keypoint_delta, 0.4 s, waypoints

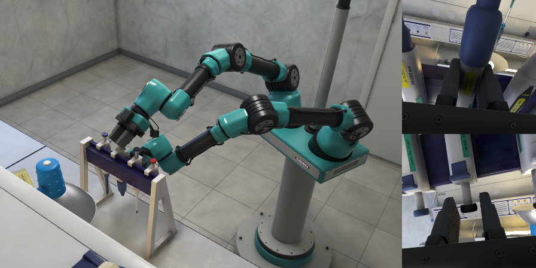R -230 779 1069, -58 58 -57, 70 0 -72, 29. L -227 917 1071, -57 0 -82, 82 0 -57, 24. Camera 1118, 2 57 82, 100 -4 0

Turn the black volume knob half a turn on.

R522501464473498585436498562 L500500500480500514520500486
